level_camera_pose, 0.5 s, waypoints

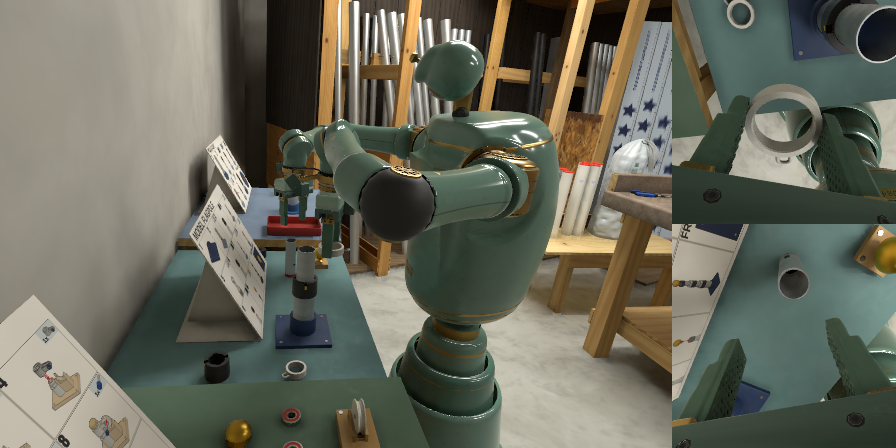R -98 375 1099, 1 100 0, 65 -1 76, 62. L 11 313 757, 0 100 0, 22 0 98, 52. Base. Camera 575, 2 33 94, 100 -7 0
R475594525501600500565499576062 L503578439500600500522500598052 B500500500

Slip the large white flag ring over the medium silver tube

L491576457500600500459500591042
